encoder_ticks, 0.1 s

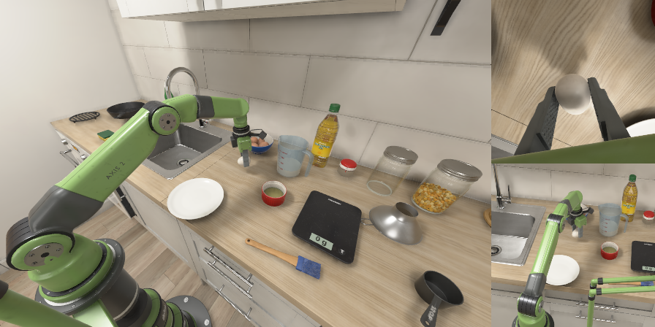R joints 8 56 49 -27 83 13, 567 -91 961, 7 -6 -100, -69 -73 0, 41. Camera 72 -431 1401, 66 45 -60, 56 -83 0
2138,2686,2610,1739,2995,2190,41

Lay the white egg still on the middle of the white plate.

2138,2679,2614,1738,3000,2189,39
